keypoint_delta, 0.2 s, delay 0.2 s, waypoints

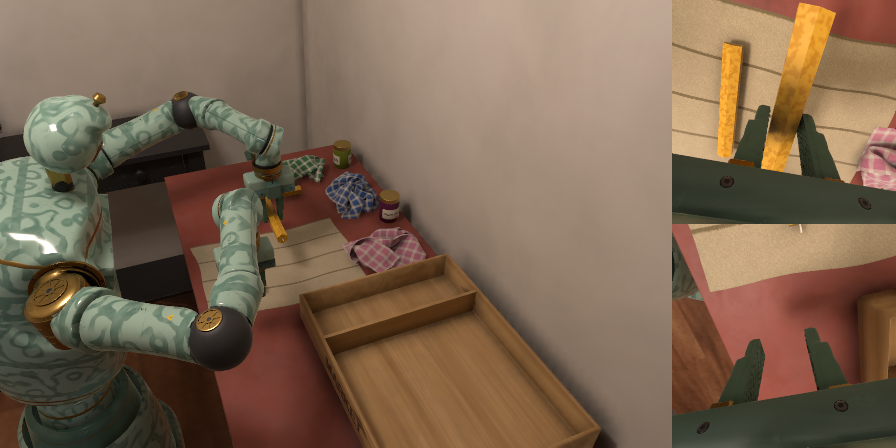R -184 800 832, 1 100 0, 93 -1 36, 40. L -161 789 1091, 0 100 0, 94 0 35, 28. Base. Camera 906, 0 60 80, 100 1 0

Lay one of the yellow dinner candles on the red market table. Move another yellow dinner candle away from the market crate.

R500500501 L491551453496499497504499501 B500500500
